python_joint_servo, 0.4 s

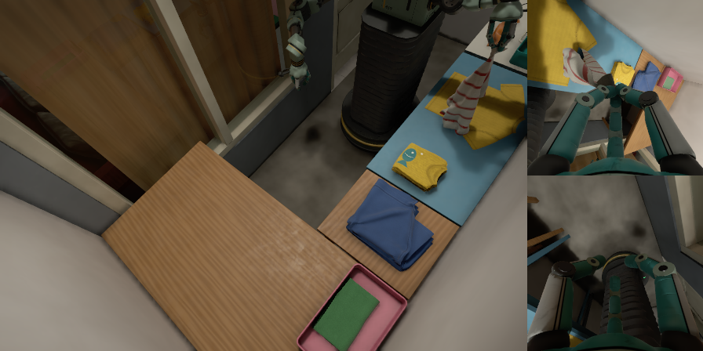R joints 79 31 -76 75 117 -116 -129, 592 -216 906, 0 0 -100, -87 -49 0, 33, tips 0 -24 147, 21 12 147, -21 12 147. L joints 40 114 5 128 151 -129 -48, 272 487 1239, 40 34 -85, 44 74 51, 0, tips 0 9 149, 3 -3 147, -7 -3 148. Torso joints 360. Base. Camera 1463 595 2204, -24 -41 -88, -66 73 -16
right.servo_j([1.373, 0.545, -1.333, 1.306, 2.046, -2.023, -2.247])
right.gripper.move(0.033)
right.move_thumb(0.000, -0.024, 0.147)
right.move_index(0.021, 0.012, 0.147)
right.move_middle(-0.021, 0.012, 0.147)
left.servo_j([0.699, 1.988, 0.095, 2.236, 2.633, -2.250, -0.829])
left.gripper.move(0.000)
left.move_thumb(0.000, 0.009, 0.149)
left.move_index(0.003, -0.003, 0.147)
left.move_middle(-0.007, -0.003, 0.148)
torso.move(0.360)
base.move(0.000, 0.000, 0.000)

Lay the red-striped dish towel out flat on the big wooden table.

right.servo_j([1.373, 0.544, -1.333, 1.304, 2.046, -2.023, -2.248])
right.gripper.move(0.032)
right.move_thumb(0.000, -0.025, 0.147)
left.servo_j([0.730, 1.910, 0.051, 2.243, 2.579, -2.249, -0.822])
left.gripper.move(0.045)
left.move_thumb(0.000, -0.023, 0.126)
left.move_index(-0.030, 0.017, 0.115)
left.move_middle(0.030, 0.016, 0.114)
